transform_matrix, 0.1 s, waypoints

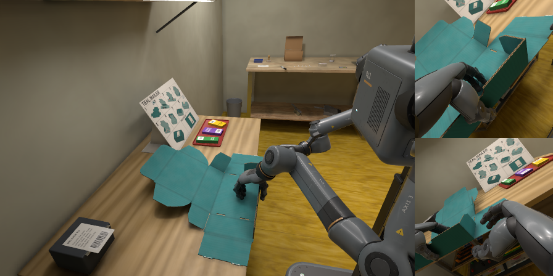R 344 -152 924, 46 82 -35, 87 -49 1, 51, tips 17 13 123, 27 81 125, 6 81 125, -16 81 121. L 425 22 901, -11 -2 -99, -93 37 10, 54, tips 17 -12 123, 27 -87 124, 6 -78 124, -15 -76 121. Base. Camera 417 685 1506, 22 -85 -49, -97 -22 -4
right matrix: 0.160 0.873 0.461 0.344 0.308 -0.488 0.817 -0.152 0.938 0.012 -0.346 0.924; gripper: 0.051; thumb: 0.017 0.013 0.123; index: 0.027 0.081 0.125; middle: 0.006 0.081 0.125; ring: -0.016 0.081 0.121
left matrix: -0.363 -0.925 -0.109 0.425 -0.930 0.367 -0.016 0.022 0.055 0.095 -0.994 0.901; gripper: 0.054; thumb: 0.017 -0.012 0.123; index: 0.027 -0.087 0.124; middle: 0.006 -0.078 0.124; ring: -0.015 -0.076 0.121
base: 0.000 0.000 0.000

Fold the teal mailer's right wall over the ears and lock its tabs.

right matrix: 0.243 0.743 0.623 0.334 0.285 -0.669 0.687 -0.154 0.927 0.011 -0.374 0.894; gripper: 0.061; thumb: 0.017 0.009 0.123; index: 0.027 0.084 0.125; middle: 0.006 0.084 0.125; ring: -0.016 0.085 0.121
left matrix: -0.350 -0.925 -0.151 0.421 -0.936 0.353 0.003 0.026 0.050 0.142 -0.989 0.884; gripper: 0.052; thumb: 0.017 -0.014 0.123; index: 0.027 -0.083 0.125; middle: 0.006 -0.080 0.125; ring: -0.016 -0.076 0.121
base: 0.000 0.000 -0.001
